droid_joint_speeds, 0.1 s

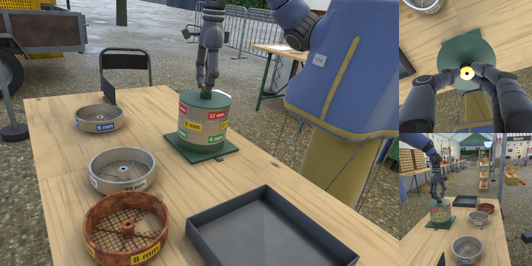R joints 137 20 -125 115 -57 34 -72, 657 -35 215, -1 0 -100, -29 -96 0, 21, tips 0 -21 176, 15 22 178, -15 23 178. Torso joints 509. Camera 1049 622 445, -45 -76 -46, -88 46 9

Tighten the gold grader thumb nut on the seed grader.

[-0.16, 0.10, 0.20, -0.03, -0.24, -0.03, 1.78, 0.96, 0.000, 0.000, 0.000, 0.000, 0.000, 0.000, 0.000, 0.000, 0.000, 0.002]
